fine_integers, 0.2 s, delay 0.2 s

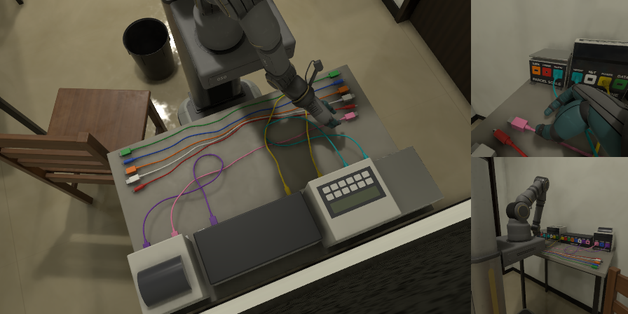R 392 217 47, 4 67 -74, 100 -6 0, 10, tips 12 23 105, 13 56 105, 6 37 62. Base. Camera 732 -175 974, -34 9 -94, 37 93 -5
39203,21650,4718,-18534,-17494,-7113,1031,1213,2339,10456,1279,5580,10548,560,3681,6218,0,0,0

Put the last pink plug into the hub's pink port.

39156,22360,4300,-18476,-17550,-7091,1029,1159,2304,10440,1331,5603,10484,557,3695,6224,6,2,1
